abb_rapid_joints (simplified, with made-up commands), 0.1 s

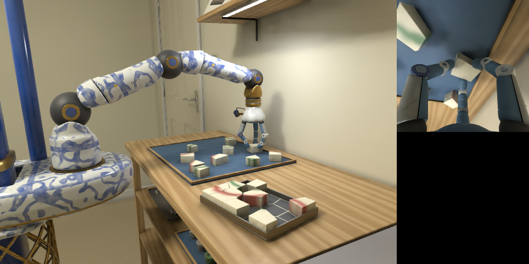R joints 1 62 -6 46 5 72 11, 694 -34 42, 1 0 -100, 96 -27 1, 37, tips 0 -25 146, 24 13 146, -24 14 146. Torso joints 528. Base. Camera 64 -911 310, 40 89 -19, 91 -42 -4
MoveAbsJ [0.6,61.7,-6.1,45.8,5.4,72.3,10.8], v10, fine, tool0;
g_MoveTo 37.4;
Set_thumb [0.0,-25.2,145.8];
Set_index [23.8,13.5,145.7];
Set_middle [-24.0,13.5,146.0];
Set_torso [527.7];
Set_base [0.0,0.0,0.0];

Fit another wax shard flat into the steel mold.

MoveAbsJ [0.6,60.3,-6.2,44.9,5.3,74.6,10.9], v100, fine, tool0;
g_MoveTo 22.9;
Set_thumb [0.0,-20.1,144.0];
Set_index [16.6,10.0,142.6];
Set_middle [-15.9,9.4,142.9];
Set_base [0.0,0.2,0.0];
